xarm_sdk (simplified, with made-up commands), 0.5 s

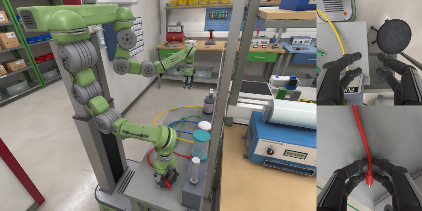R 476 -287 17, 0 0 -100, 69 72 0, 6, tips 19 -9 149, 18 12 148, -18 16 147, -18 -16 147. L 417 422 150, 0 0 -100, 6 100 0, 31, tips 19 24 147, 18 -23 147, -18 -23 147, -18 24 147. Base. Camera 637 -713 681, -33 79 -52, 93 36 -5
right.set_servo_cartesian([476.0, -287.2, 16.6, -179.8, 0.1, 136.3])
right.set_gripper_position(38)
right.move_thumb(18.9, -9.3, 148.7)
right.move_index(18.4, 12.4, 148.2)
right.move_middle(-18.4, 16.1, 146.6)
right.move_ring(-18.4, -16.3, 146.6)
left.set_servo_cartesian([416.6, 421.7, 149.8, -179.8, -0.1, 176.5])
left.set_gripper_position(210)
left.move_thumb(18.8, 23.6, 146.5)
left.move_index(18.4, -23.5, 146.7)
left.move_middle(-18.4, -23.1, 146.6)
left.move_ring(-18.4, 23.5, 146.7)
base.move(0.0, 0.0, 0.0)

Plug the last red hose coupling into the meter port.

right.set_servo_cartesian([475.6, -289.1, 22.6, -179.8, 0.0, 136.8])
right.set_gripper_position(0)
right.move_thumb(18.0, 32.0, 116.3)
right.move_index(18.4, -40.9, 99.7)
right.move_middle(-18.4, -36.2, 105.3)
right.move_ring(-18.4, 36.9, 104.0)
left.set_servo_cartesian([417.3, 421.6, 149.6, -179.9, -0.2, 176.5])
left.set_gripper_position(207)
left.move_thumb(18.8, 23.8, 146.8)
left.move_index(18.4, -24.1, 146.9)
left.move_middle(-18.4, -22.8, 146.5)
left.move_ring(-18.4, 23.9, 146.9)
